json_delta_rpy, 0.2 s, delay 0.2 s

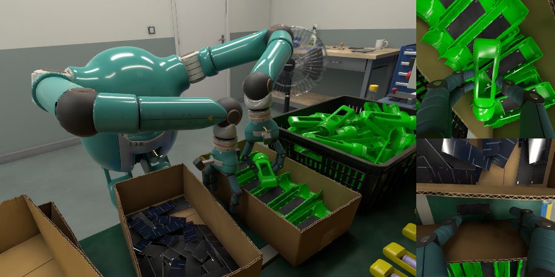R 495 57 64, -1 -8 -100, -100 4 0, 84, tips 0 -51 145, 12 50 147, -12 50 147. L 507 203 105, 13 5 -99, -58 -80 -12, 34, tips 0 25 145, 12 -26 146, -12 -26 146. Camera 925 -258 486, -76 49 -42, 56 83 -4

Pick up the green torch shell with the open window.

{"right": {"position": {"x": 9.0, "y": -1.0, "z": 0.3}, "grip": 0.69}, "left": {"grip": 0.15}}
